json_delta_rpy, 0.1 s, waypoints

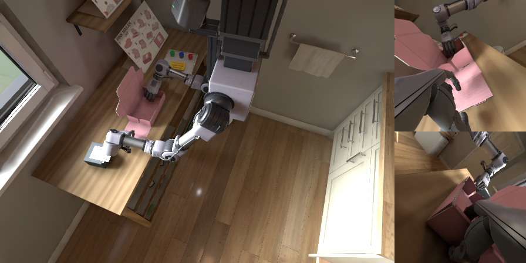R 523 -118 17, 28 7 -96, 4 100 8, 50, tips 15 15 124, 23 79 125, 5 79 125, -14 80 122, -35 80 110. L 535 234 15, 1 -10 -99, -12 99 -10, 30, tips 15 -16 109, 24 -78 110, 5 -43 74, -11 -40 66, -27 -38 60. Base. Camera -48 689 1286, 15 -44 -88, -96 -29 -2

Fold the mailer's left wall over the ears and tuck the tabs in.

{"right": {"position": {"x": -2.0, "y": -0.4, "z": -9.9}, "rotation": {"roll": -0.5, "pitch": 0.1, "yaw": -0.1}, "thumb": {"thumb_x": 0.3, "thumb_y": 1.0, "thumb_z": 0.0}, "index": {"index_x": -0.1, "index_y": 1.9, "index_z": 0.5}, "middle": {"middle_x": 0.0, "middle_y": 0.7, "middle_z": 0.0}, "ring": {"ring_x": -0.2, "ring_y": 1.5, "ring_z": 0.0}, "little": {"little_x": -0.2, "little_y": 1.6, "little_z": 0.0}}, "left": {"position": {"x": 1.2, "y": -8.3, "z": -14.5}, "thumb": {"thumb_x": 0.1, "thumb_y": -0.1, "thumb_z": -0.7}, "index": {"index_x": -0.1, "index_y": -0.1, "index_z": -0.1}, "middle": {"middle_x": 0.0, "middle_y": 0.3, "middle_z": 0.0}, "ring": {"ring_x": 0.0, "ring_y": 0.0, "ring_z": -0.3}, "little": {"little_x": 0.0, "little_y": 0.0, "little_z": 0.1}}, "base": {"forward": 0.2, "left": -0.2, "turn_left": 0.0}}
